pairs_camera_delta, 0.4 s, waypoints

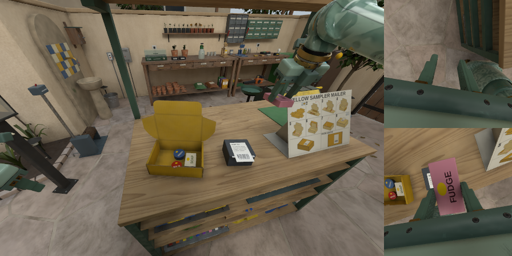R 301 -105 438, -2 58 82, 100 -4 5, 47. L -475 172 377, 2 63 77, 99 9 -11, 39. Base. Head 0 37. Camera 515, 0 -80 -60

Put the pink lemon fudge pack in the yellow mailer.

R: position x=+1 y=+0 z=+0 grip=-4 | L: position x=+1 y=+0 z=+0 rotation rx=-0.1 ry=-0.1 rz=+0.1 | base forward=+14 left=+54 turn_left=-3.0
